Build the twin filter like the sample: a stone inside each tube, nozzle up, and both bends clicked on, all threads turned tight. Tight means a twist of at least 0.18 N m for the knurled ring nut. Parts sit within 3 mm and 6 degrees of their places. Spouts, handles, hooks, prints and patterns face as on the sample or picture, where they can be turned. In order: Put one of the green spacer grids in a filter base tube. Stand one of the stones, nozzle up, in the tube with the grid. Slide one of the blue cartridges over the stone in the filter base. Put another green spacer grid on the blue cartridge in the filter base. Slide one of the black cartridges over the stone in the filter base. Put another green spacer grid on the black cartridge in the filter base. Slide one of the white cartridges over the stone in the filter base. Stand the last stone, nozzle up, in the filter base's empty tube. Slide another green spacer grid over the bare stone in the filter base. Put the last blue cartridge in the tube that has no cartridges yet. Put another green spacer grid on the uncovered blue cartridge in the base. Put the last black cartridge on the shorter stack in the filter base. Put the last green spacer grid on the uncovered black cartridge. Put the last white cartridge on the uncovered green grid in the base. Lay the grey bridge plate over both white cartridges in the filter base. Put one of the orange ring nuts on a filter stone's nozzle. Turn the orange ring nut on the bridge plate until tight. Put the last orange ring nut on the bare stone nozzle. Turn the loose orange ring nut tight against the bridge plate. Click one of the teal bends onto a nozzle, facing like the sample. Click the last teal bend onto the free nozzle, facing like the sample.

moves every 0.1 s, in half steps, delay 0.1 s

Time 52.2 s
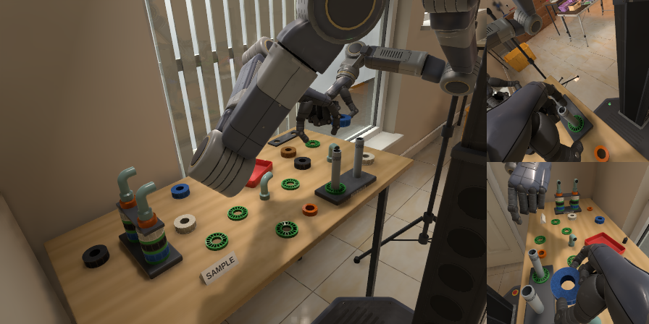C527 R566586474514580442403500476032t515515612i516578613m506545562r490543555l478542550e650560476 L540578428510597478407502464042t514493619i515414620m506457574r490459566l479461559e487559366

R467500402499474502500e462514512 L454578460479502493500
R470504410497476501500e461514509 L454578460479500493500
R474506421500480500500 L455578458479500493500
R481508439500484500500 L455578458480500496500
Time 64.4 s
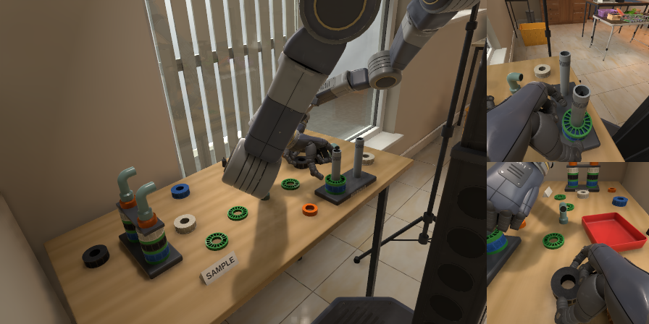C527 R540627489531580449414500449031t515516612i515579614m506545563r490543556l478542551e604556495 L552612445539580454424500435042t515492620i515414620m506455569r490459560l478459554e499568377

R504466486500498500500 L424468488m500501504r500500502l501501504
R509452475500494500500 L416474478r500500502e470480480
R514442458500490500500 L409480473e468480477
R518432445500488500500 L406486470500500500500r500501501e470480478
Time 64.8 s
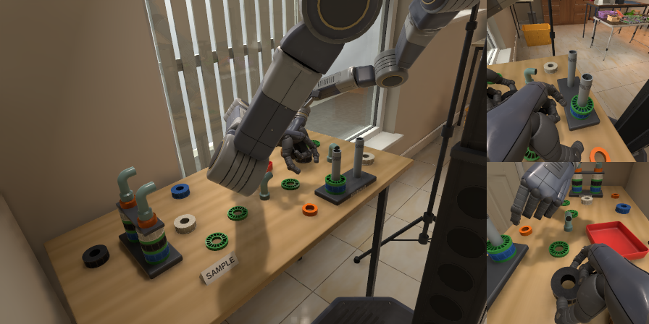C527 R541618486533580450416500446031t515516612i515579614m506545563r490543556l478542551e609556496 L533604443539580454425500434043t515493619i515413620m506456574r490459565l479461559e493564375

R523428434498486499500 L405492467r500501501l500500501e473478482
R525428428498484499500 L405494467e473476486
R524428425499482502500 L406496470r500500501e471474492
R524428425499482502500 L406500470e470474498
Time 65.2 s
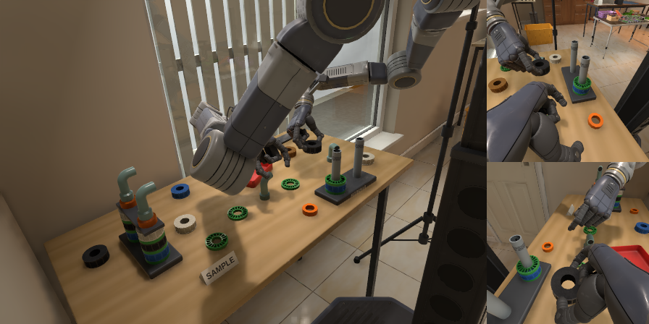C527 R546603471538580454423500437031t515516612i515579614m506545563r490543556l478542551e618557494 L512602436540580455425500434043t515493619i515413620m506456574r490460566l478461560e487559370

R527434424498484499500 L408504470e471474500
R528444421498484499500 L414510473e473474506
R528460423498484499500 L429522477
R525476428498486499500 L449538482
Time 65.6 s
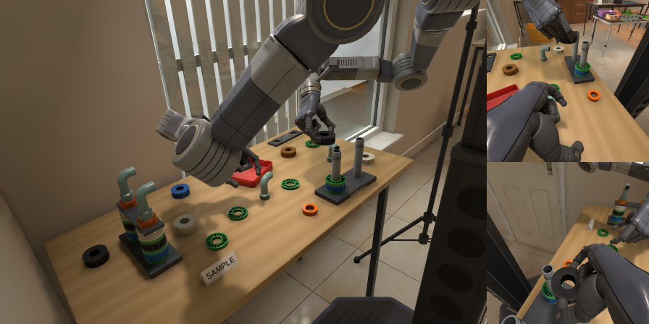C527 R552589454543580459431500427031t515516612i515579614m506545563r490543556l478542551e622558493 L491604430540580455425500434043t515493619i515413620m506456574r490460566l478461560e481554369

R521494442500490500500 L470550489
R516506459500494500500 L485550495
R510510478498496499500 L495542498
R504510491 L501530498
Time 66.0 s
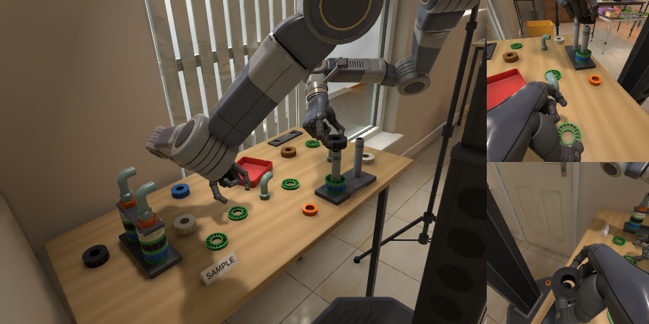C527 R556588444546580462436500423031t515516612i515579614m506545563r490543556l478542551e622561489 L485614428540580454425500434043t515493619i515413620m506456574r490460566l478461560e480553374

R502506496 L503514499
hold
hold
hold
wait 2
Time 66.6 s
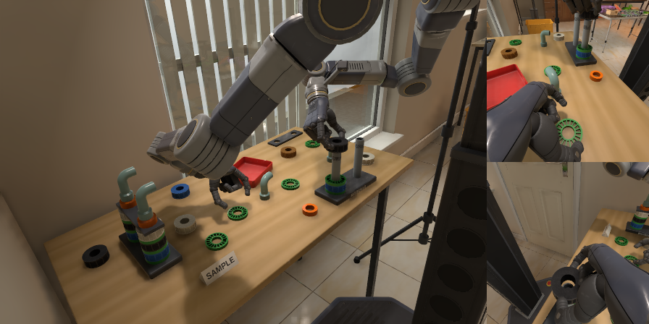C527 R556590442547580462437500422031t515516612i515579614m506545563r490543556l478542551e622562489 L485618427539580454424500434043t515493619i515413620m506456574r490460566l478461560e481554375

R504500502 L504498500
hold
hold
hold
R501500498502500501500t500508498i501492499 L502512501500502500500
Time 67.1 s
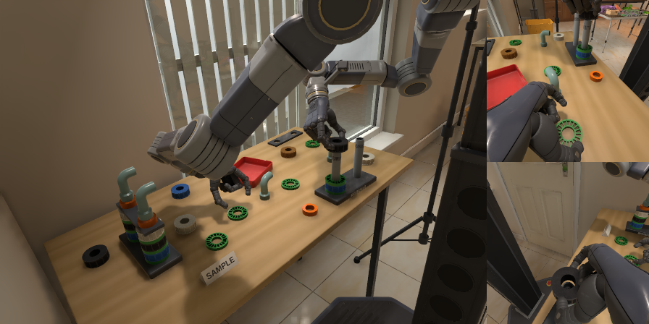C527 R556590443547580462437500422031t515516612i515579614m506545563r490543556l478542551e623562489 L485618428539580454424500434043t515493619i515413620m506456574r490460566l478461560e481554375

R503500499 L502528501500504500500
R504504500503500499500i501493499 L502540501500504500500
R503506499t501507498 L503544499500504500500
R503510499503500499500 L501532498
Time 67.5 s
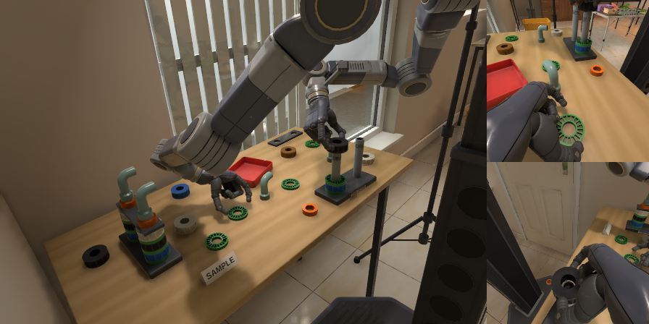C527 R557590443547580463437501423031t515516612i515579614m506545563r490543556l478542551e623562489 L485625428539580453423500436043t515493619i515413620m506456574r490460566l478461560e481554379

R503512499e500496504 L500518500t500498497i500504494
R503508499 L500512500502500501500t500495492i500505492
R503508499 L503512499i500504492
L503510499t500496493i501504493
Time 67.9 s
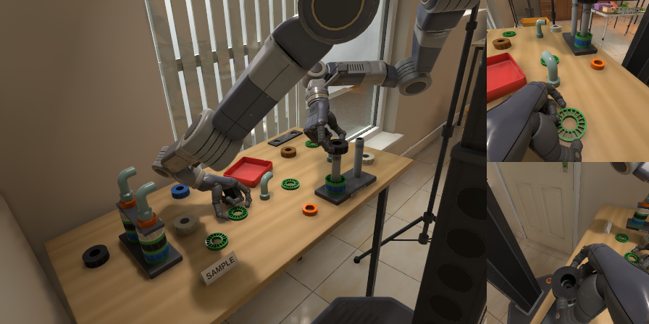C527 R557592443547580463437502422031t516516611i515579614m506545563r490543556l478542551e623561489 L485629428538580453422500437038t516491616i515418615m506456574r490460566l478461560e482554384

Lt500495494i501504495
Lt499498501i500502501
Lt499496502i500504502m500500498r500500498l501500498
Lt500493502i501509501m500500497r500500497
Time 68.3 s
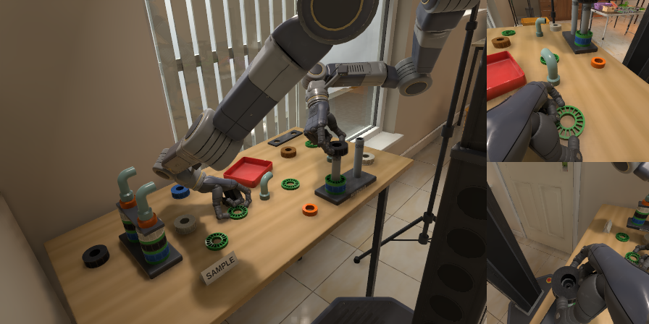C527 R557593443547580464437502423031t516516611i515580614m506545563r490543556l478542551e623561489 L485630428538580453422500437034t516487610i515419610m506456574r490460566l478461560e482554385

Lt500492500m500500497l501500497
Lt500491499i501508498m500500497r500500497
Lm500500497r500500497l501500497
Lm500500497
Lm500500497r500500497l500500498
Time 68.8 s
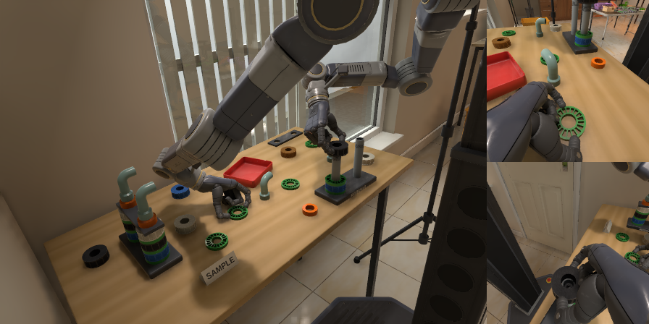C527 R557593443547580464437502423031t516516611i515580614m506545563r490543556l478542551e623561489 L485630428538580454422500437032t517486611i516421611m506456570r490460562l479461556e482554385

Lm500500497l500500498
R503504499
R503512499 Lm500500497r500499497l500499498
R502526501
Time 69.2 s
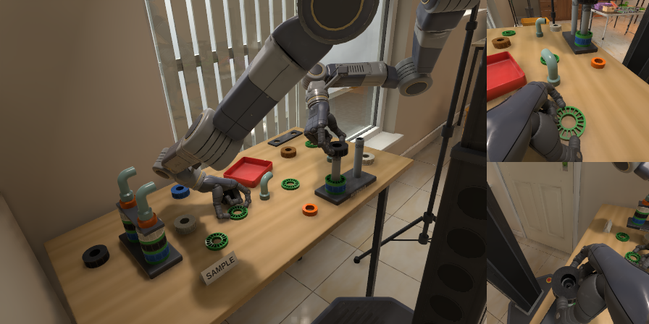C527 R557594443547580464437502423031t516516611i515580614m506545563r490543556l478542551e623561489 L485630428538580454422500437032t517486611i516421611m506456566r490460559l479461554e482554385

R502538501
R503552499 Lm500499498r500499499l500499499
R503560499
R502556501
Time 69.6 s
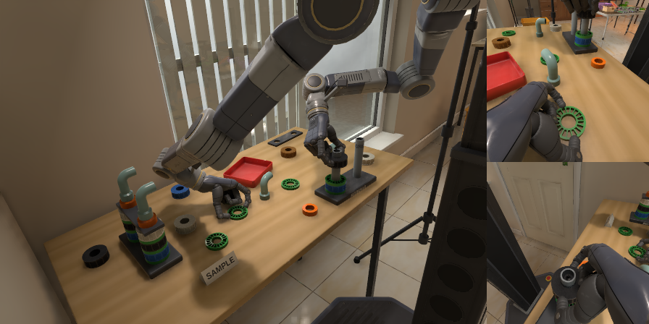C527 R557603443548580463437502422031t516516611i515580614m506545563r490543556l478542551e623563486 L485630428538580454422500437033t516486611i516421611m506456563r490459557l478459552e482554385

R500548500t500504499i501494498 Lr499499499l500499499
R503532499t500501500i500498500 L503496497
R503516499t500499501i500501501 L503492497
R500506500t500498503i500502504 L504480500
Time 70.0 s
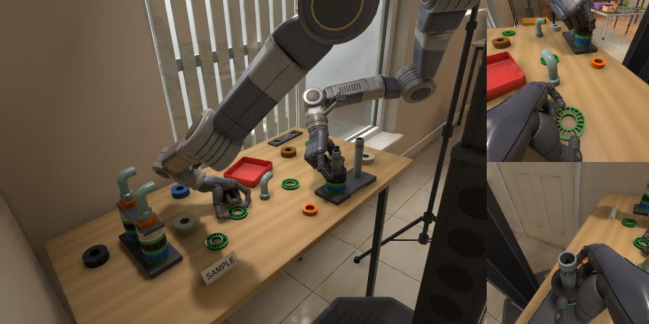C527 R557612443548580463437502422032t516516611i515580614m506545563r490543556l478542551e623565483 L485630428538580454422500437033t516486611i516421611m506455562r490458556l478458551e482554384

R500500500t500497505i500503506 L509468500500498500500e491496476
R497490503t500498506i500502506 L515448500500496500500
R493480506t500498505i500502503m500499503r500499502l500499502e490490517 L523432502500494500500
R486464511t500497503i500501500m500499506r500499504l501498503 L535418505500492500500
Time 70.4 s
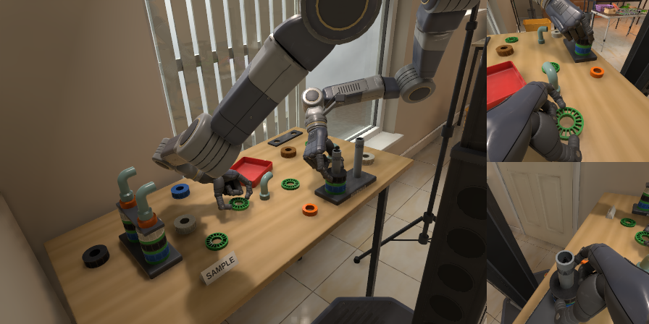C527 R556612443547580464437502423037t515513616i515584620m506545563r490543556l478542551e623565484 L487623428539580454423500436031t516484611i516422611m506455562r490458556l478458551e481554378

R480448515500502500500t500496501i500502499r500497505l501498506 L544408509500490500500
R482432516500506500500t499496501m500500506r500499506l500500504 L549406508500488500500e508504458
R491420516500510500500m500500506r500500504l500500503 L553410508499486497500e509504465
R506422520499514502500t500498500r500501503l500500502 L561422510499486497500e515510476
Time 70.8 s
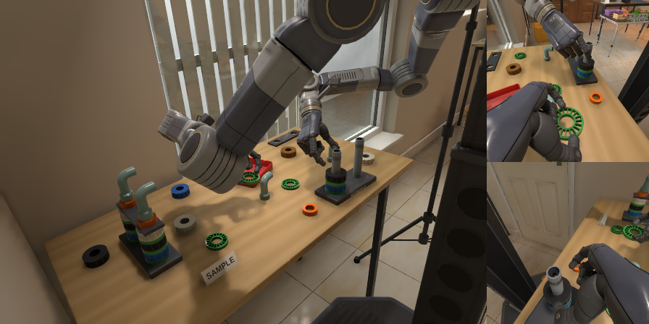C527 R552599447546580462434502425041t515509619i515586620m506544570r490540562l478540557e620562489 L497601430542580458429500429031t516484611i516422611m506455562r490458556l478458551e483556366

R523432528497516501500r500500502 L570436514500488500500e521514483
R543452541498516499500r500500502l500500501 L585458516500488500500e529522489
R559472555500518500500l500500501 L595478518499488497500e538528493
R569488566500518500500r500500501 L601490518499488497500e543532497
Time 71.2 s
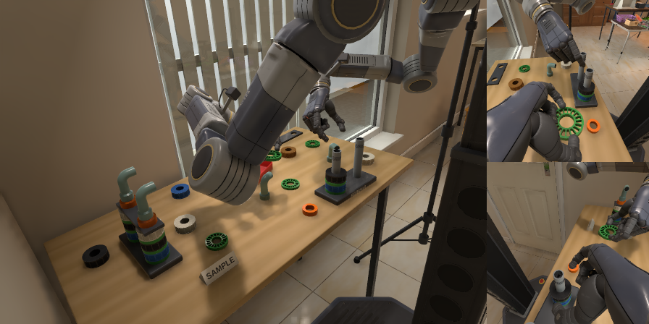C527 R558586454541580456426501433043t515507619i515586620m506544574r490540565l478540558e628560490 L514589434546580462436500423031t516484611i516422611m506455562r490458556l478458551e488559361

R576500571498516499500 L605498520500486500500e547532497
R573514567498516499500l501499501e568488475 L605500520500486500500e548530499
R568528563500516500500e567472488 L603500519500488500500
R562544558500516500500e557476486 L597502519502488501500t501494498r500499500
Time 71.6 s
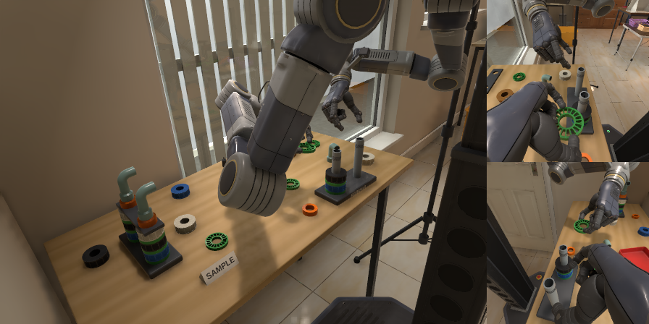C527 R574587469534580451417500444043t515507619i515586620m506544574r490540566l479539559e645558483 L537589439550580466444500417031t516484611i516422611m506455562r490458556l478458551e499566361

R556560556500518500500e537492475 L589506517502488501500
R552572549500516500500e524502471 L569508511501492498500
R549576543500516500500e515504476 L548510506501494498500
R542570538501514498500 L525512502
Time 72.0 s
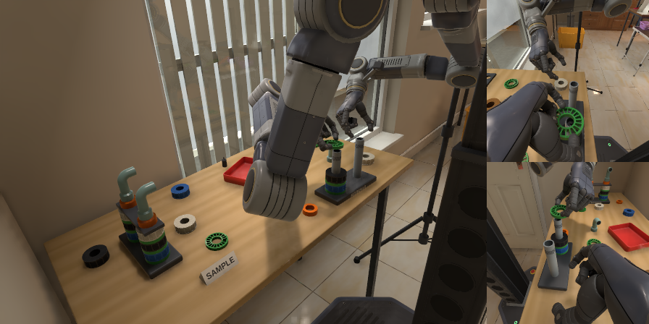C527 R586602481526580446410500456043t515507619i515586620m506544574r490540566l479539560e654556478 L555590442553580470450500413030t517484610i516422611m506455562r490457556l478458551e507570362

R534558532503512499500 L509512500
R525542522502510501500
R516526514
R507512505
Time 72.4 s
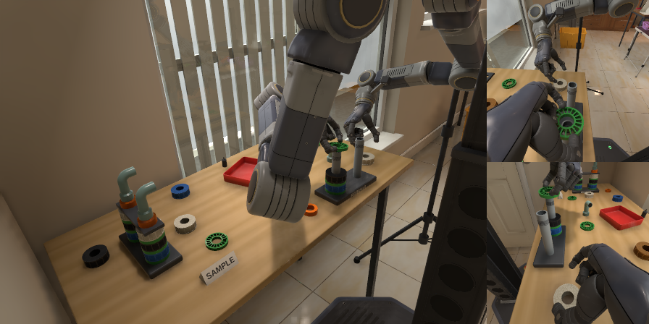C527 R593613488521580444407500464043t515507619i515586620m506544574r490540566l479539560e655557475 L557592443553580471452500413030t517484610i516422611m506455562r490457556l478458551e509571361

hold
hold
R501498498500502500500
hold
hold
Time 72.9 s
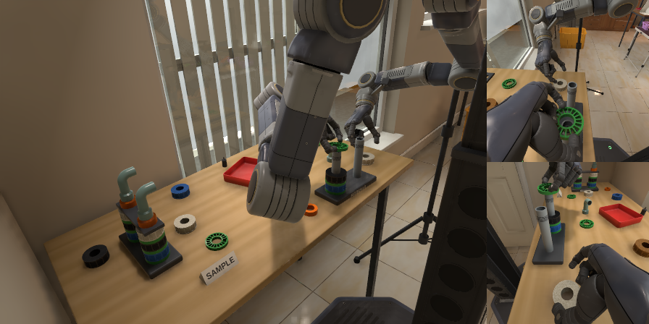C527 R593614489521580444407500464043t515507619i515586620m506544574r490540566l479539560e655557475 L557592443553580471452500413030t517484610i516422611m506455562r490457556l478458551e509571361

hold
hold
R497498497 L499500497
L498500495
hold
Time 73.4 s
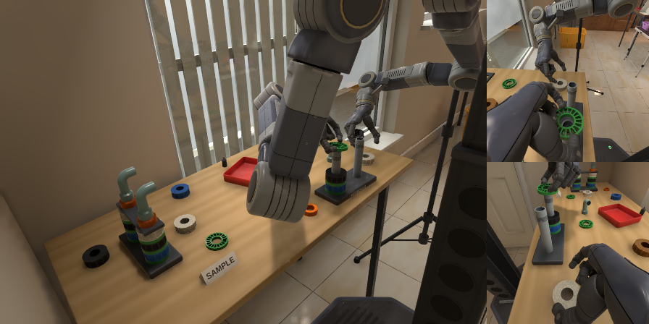C527 R593614488521580444406500465043t515507619i515586620m506544574r490540566l479539560e655557475 L557592443553580471452500413030t517484610i516422611m506455562r490457556l478458551e509571361

hold
L501500498
Li501508497
R502506496 Lt500492499i501509497
R502522496 L500500496503500499500i501510497
R499538497 L501502494505500498500
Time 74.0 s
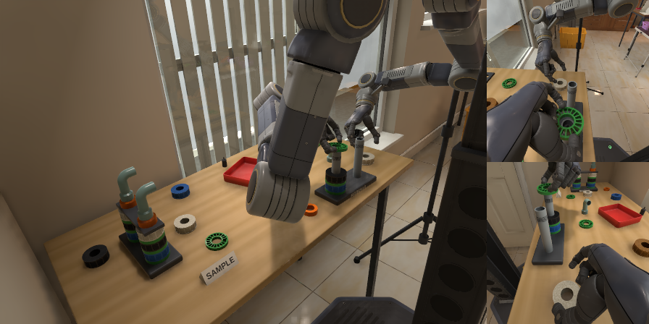C527 R593615488521580444406500465043t515507619i515586620m506544574r490540566l479539560e655557475 L557592443553580471452500413030t517484610i515422611m506455562r490457556l478458551e509571361

R499552497 L499504493505500498500
R501548498 L499506493503500497500
R501530498 L500510496
R499514497 L501510498
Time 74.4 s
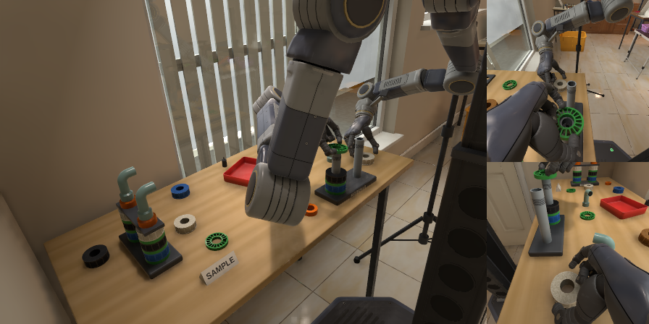C527 R593625488521580443406500465043t515507619i515586620m506544574r490540566l479539560e651559475 L556593442554580474451504413030t517484610i515422611m506455562r490457556l478458551e508570358

L501508498
R501498498
hold
L499500497
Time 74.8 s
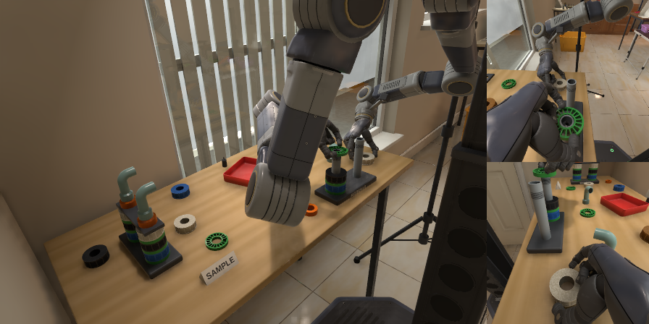C527 R593627488521580444406500465043t515507619i515586620m506544574r490540566l479539560e651560475 L557595442554580474452504413030t517484610i515422611m506455562r490457556l478458551e508570358

Rt499502498i500496494
Rt500509488i501490487
Rt501508495i501498500
Rt500506498i500496501m500500498r500500498l500500498
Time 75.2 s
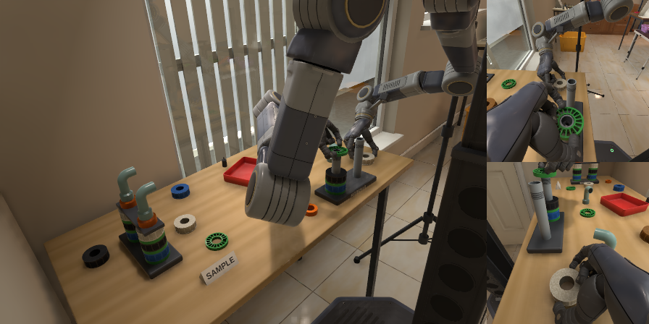C527 R593627488521580444406500465040t515509618i515583617m506544574r490540566l479539560e651560475 L557595442555580474452504413030t517484610i515422611m506455562r490457556l478458551e508570358

Rt500507501i501492501m500500497r500500497
Rt500509499i501488496m500500497l501500497
Rt501509498m500500497r500500497l501501497
Rt501510498i501492498m500500497r500500497
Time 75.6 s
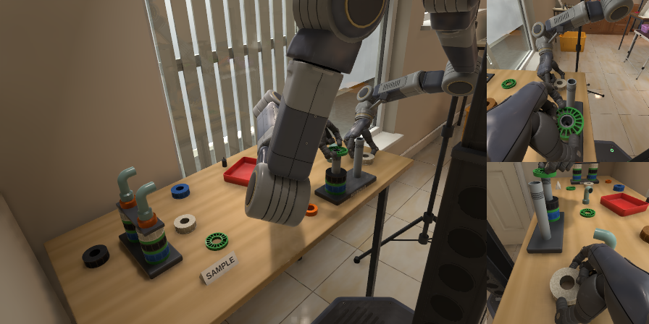C527 R593627488521580444406500465031t515515613i515578615m506544572r490540564l479539558e651560475 L556595442554580474452504413030t517484610i515422611m506455562r490457556l478458551e508570358

Rm500500497l500500498
Rm500500497r500500497l500500498
Rt501509498i501492497m500500497l500500498
hold
Rm500500497r500501498l500501498 L501506498
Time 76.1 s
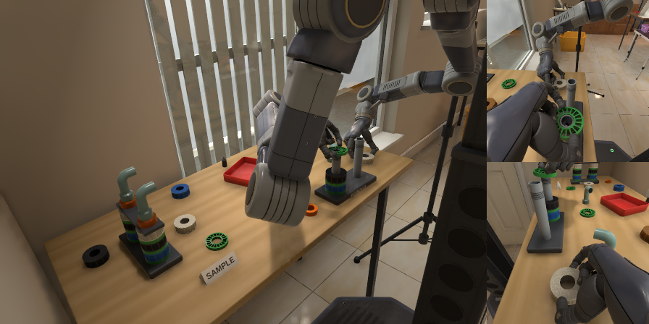C527 R593627488521580444406500465030t515516613i515579614m506544567r490540559l479540554e651560475 L556595442554580474452504413030t517484610i515422611m506455562r490457556l478458551e508570358

L499514497
L499528497
Rt500509498m500501499r499501498l500501499 L499542497
R501492498e504492506 L500550496
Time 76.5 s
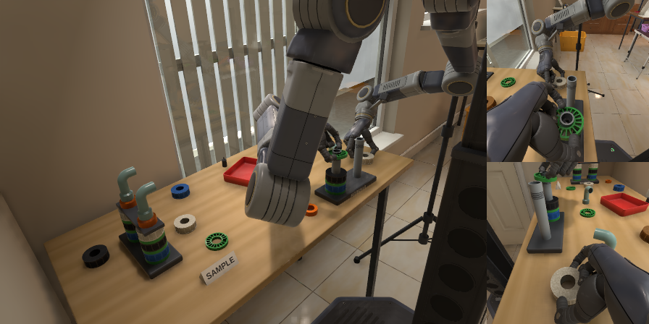C527 R593627488521580444406500465030t516516612i515579613m506544564r490541558l478541552e651560475 L556597442555580474452504413030t517484610i515422611m506455562r490457556l478458551e508570357

R499482497500498500500e508490506 L500550496t499494499i501507497
R496464494r500502499 L499536497t499498500i500503499
R492448488500496500500 L501520498t500501501i500500501
R487432481501494498500 Lt500502504i500498504
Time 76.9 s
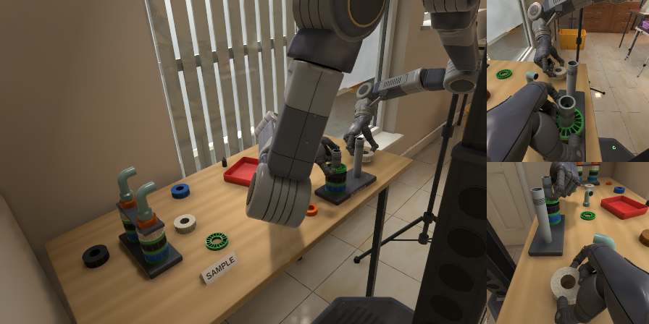C527 R593623488522580444407500464031t515516612i515579613m506545563r490542556l478542551e652558475 L556609442555579473452504413030t517484610i515421610m506455562r490457556l478458551e509570357

R482420477500492500500 L499500497t500504506i500497506
R479412473500490500500e512486512 L494492499t500504507i500496508
R475410467500488500500e507484518 L488482503i500495506m500501505r500502503l501502502
R471414461500486500500e498488519 L478474510502498501500t499503502m500501506r500503504l500501503
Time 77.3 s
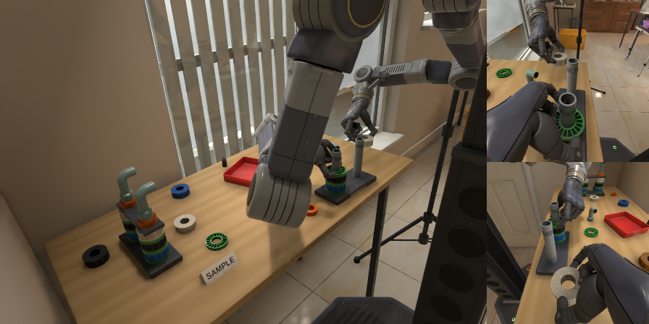C527 R589606483525580446409500458031t515516612i515579613m506545563r490543556l478542551e656556476 L556609442555580474452504413036t517488616i515418617m506455562r490457556l478458551e509570357

R468424458500488500500e491492520 L466468518503496503500t499501498i500502494m500501511r500502510l501503508
R461440450498488499500 L453470527502492505500t500490488i501511488r500501508
R454458440497488501500 L441478535503486508500l501501505
R446476430497488501500 L429494543505480513500t500491491i501509494
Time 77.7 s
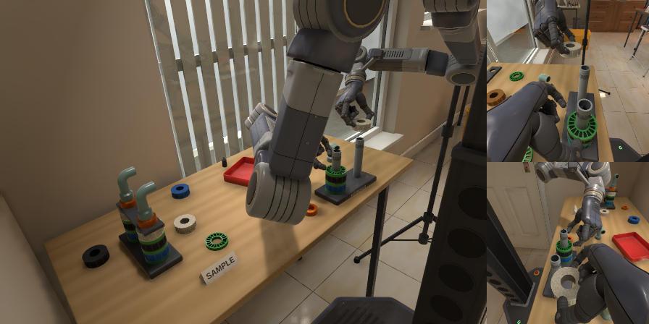C527 R582589474531580449414501449031t515516612i515579613m506545563r490543556l478542551e654554480 L548603446554581477455504411034t517487615i516420614m506457573r490460565l479461558e509570360

R440490423500488500500 L424506549505476518500t500496498i500502499
R437496420500488500500 L421512550505474518500t500497498i501505498r500500499
R439500421500488500500e444516519 L420514552507474518500t500500499i500503500r500500499
R445504427500490500500e444514517 L419516554505474519500t500499500i500502500r500499500
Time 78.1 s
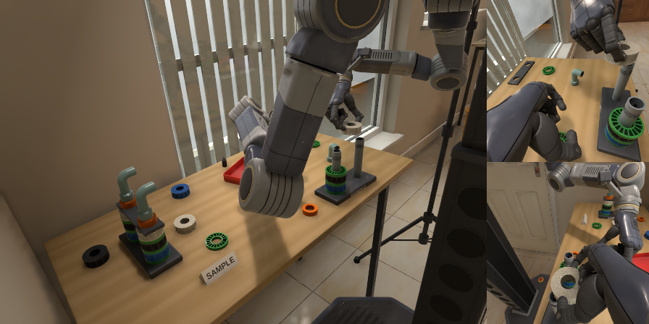C527 R569586458536580452419500441031t515516612i515579613m506545563r490543556l478542551e643559483 L531604458547588488470503405021t517478607i517428608m506457574r490460566l479461559e506570364

R452506435499492502500e446514509 L421516555504472521500t500501500i500501500r500500501
R463510451499494502500 L421516555502472521500t500495499i501505498m500500498r500500499l500500499
R475512467499496502500 L423516556502474521500t500499499i500502499m499500500r500501500l500501500
R488512484 L422516557501474522500t500499500i500499500m500500501r501500500l500500501
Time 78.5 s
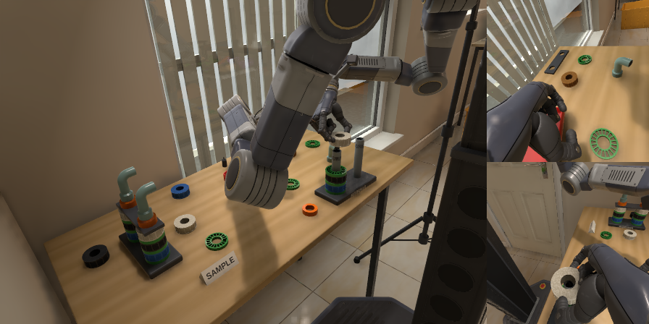C527 R558587444539580454424500435031t515516612i515579613m506545563r490543556l478542551e632561486 L513608471535594498490502401018t517477606i517431607m506457574r490460566l479461559e500568369

R497508492 L420516557499472522500m500500501r500500501l500500501
R502504496t501509497 L421516555497472521500e466478546
L423516556497472521500e468476552
L422516557497474521500e474474559
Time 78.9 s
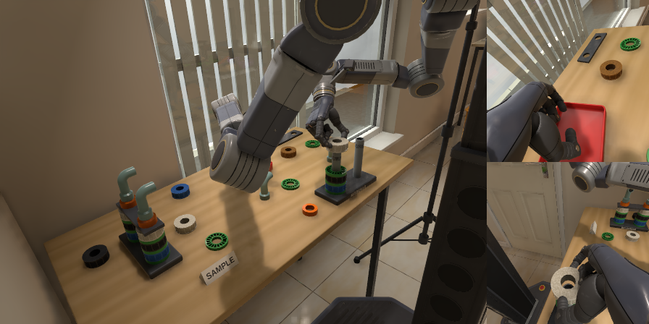C527 R556589442539580454424500435031t515516611i515579613m506545563r490543556l478542551e630562485 L494612484520598502510500400017t517476606i517431607m506457574r490460566l479461560e493564379

L423516556496474520500e479472563
L432514549496476518500e486474562
L443512540497480516500
L459508528497486512500
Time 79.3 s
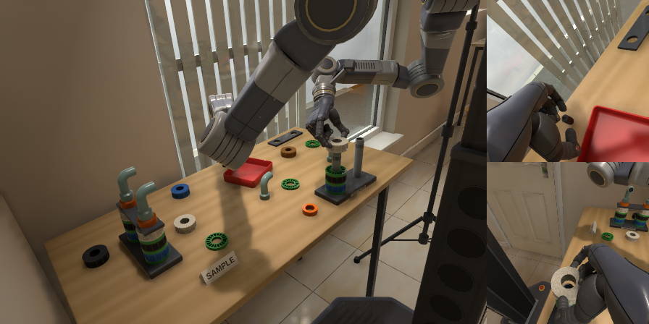C527 R556589442539580454424500435030t515517610i515579613m506545563r490543556l478542551e630562485 L479615495507600502527500404017t517476606i517430607m506457574r490460566l479461560e488558392

R501500498 L475504517499492508500
L489502506
hold
L499500497500498500500
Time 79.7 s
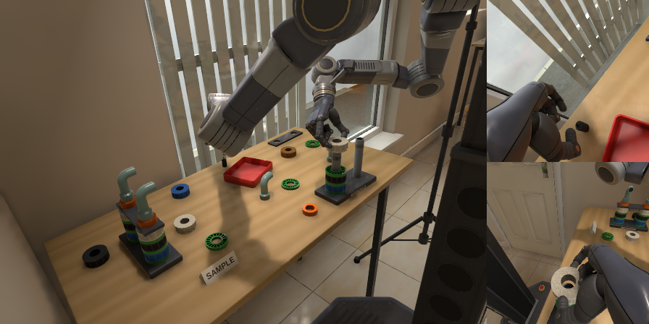C527 R556589442539580454424500435030t515517610i515579613m506545563r490543556l478542551e630562485 L471617501500600500535500406017t517476606i517430607m506457574r490460566l479461560e487555399

hold
L501498498500500500500
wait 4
R503500499
hold
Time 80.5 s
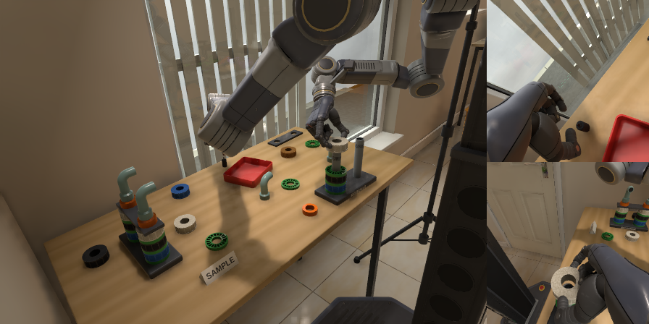C527 R556589442539580454424500435030t515517610i515579613m506545563r490543556l478542551e630562485 L470617501500600500536500407017t517476606i517430607m506457574r490460566l479461560e487555399

hold
hold
L502514496
R503500499t500507499i501492499 L502530496
R503504499 L503542497
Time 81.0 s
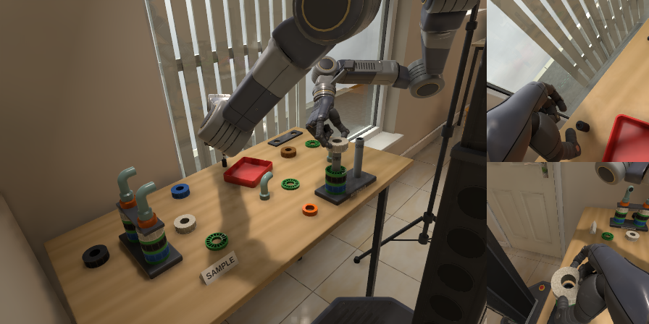C527 R556590442539580454424500435030t515517610i515579613m506545563r490543556l478542551e630562485 L470617501500600500536500407017t517476606i517430607m506457574r490460566l479461560e488555399

R503508499 L503546499
R503510499t501506499 L501534498
R503510499i501492498 L501518498
R501510498
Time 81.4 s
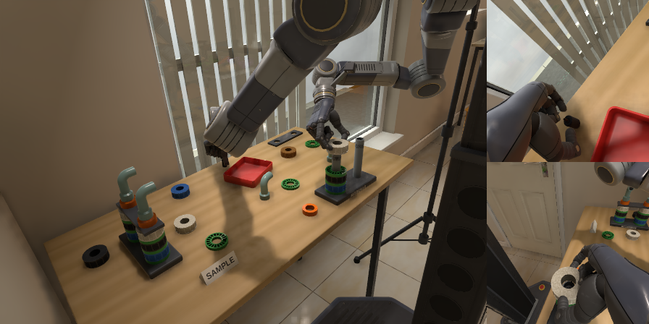C527 R557591442539580454424500435030t515517610i515580614m506545563r490543556l478542551e631563485 L470627501500600500536500407017t517476606i517430607m506457574r490460566l479461560e490556401

R501508498
hold
hold
Lt501496500i500503500
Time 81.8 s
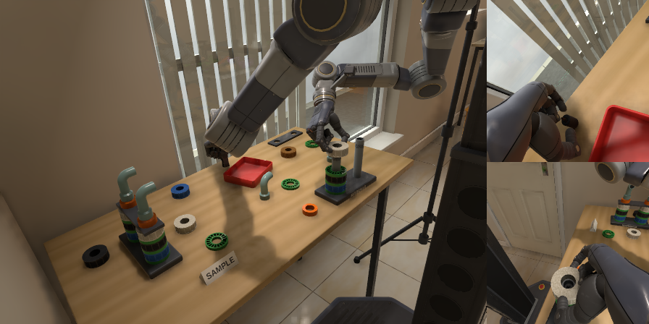C527 R557593442539580454424500435031t516516610i515579613m506545563r490543556l478542551e631563484 L470628501500600500536500407017t517476606i517430607m506457574r490460566l479461560e491557401

Lt501488500i501511501
Li501511501
Li500505500
Lt500501500i500501499
